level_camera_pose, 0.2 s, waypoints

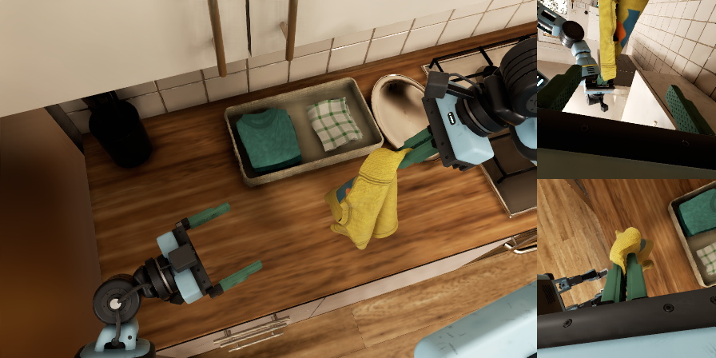R 209 567 300, -53 85 -7, -11 1 99, 4. L -47 676 206, 87 4 49, -49 1 87, 105. Base. Camera 1944, 0 91 42, 100 -1 0
R552642325447585493489501599004 L488669302587504549451501587105 B500500500

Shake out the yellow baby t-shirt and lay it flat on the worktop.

R552642325447585493489501599002 L488669302587504548451501587105
